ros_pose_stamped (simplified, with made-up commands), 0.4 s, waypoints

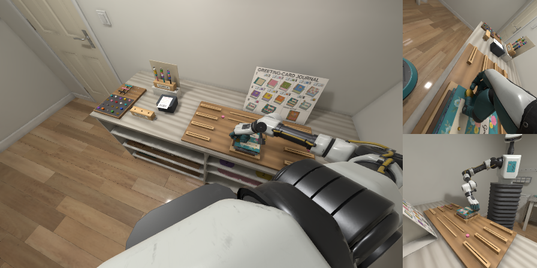R 336 -394 83, -1 0 -100, 74 67 -1, 9, tips 18 30 106, 18 64 108, 7 44 70, -10 41 62, -22 40 56. Base. Head -25 55. Camera 55 -35 733, 52 -24 -82, -42 -91 0
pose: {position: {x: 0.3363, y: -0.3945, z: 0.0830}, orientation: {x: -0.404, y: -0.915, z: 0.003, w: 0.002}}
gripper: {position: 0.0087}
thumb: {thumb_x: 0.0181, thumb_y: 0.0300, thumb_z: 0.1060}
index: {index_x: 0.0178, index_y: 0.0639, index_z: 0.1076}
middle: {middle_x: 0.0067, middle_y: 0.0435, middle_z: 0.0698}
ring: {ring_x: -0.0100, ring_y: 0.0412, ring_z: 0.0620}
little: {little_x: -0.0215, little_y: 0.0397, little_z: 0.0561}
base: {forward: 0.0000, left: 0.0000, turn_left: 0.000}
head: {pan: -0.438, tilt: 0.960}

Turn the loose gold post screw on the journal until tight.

pose: {position: {x: 0.3350, y: -0.3958, z: 0.0816}, orientation: {x: -0.613, y: -0.790, z: 0.001, w: -0.001}}
gripper: {position: 0.0000}
thumb: {thumb_x: 0.0178, thumb_y: 0.0365, thumb_z: 0.1035}
index: {index_x: 0.0196, index_y: 0.0543, index_z: 0.1032}
middle: {middle_x: 0.0067, middle_y: 0.0435, middle_z: 0.0680}
ring: {ring_x: -0.0099, ring_y: 0.0414, ring_z: 0.0603}
little: {little_x: -0.0214, little_y: 0.0399, little_z: 0.0548}
base: {forward: 0.0000, left: -0.0001, turn_left: 0.000}
